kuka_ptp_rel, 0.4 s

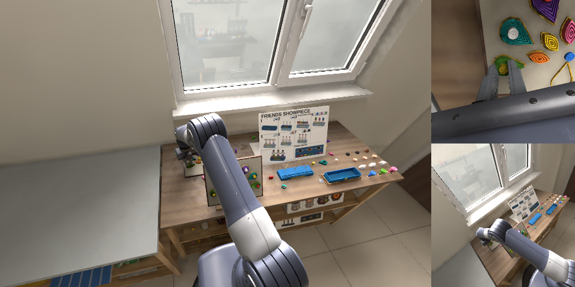R joints -18 69 54 0 57 2, 627 185 41, 0 0 -100, 28 -96 0, 18. Torso joints 497. Base. Camera 22 140 785, 69 -12 -71, -17 -98 0

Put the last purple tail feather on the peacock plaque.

PTP_REL {A1 -0.30, A2 -4.67, A3 3.47, A4 -0.01, A5 1.19, A6 0.30}
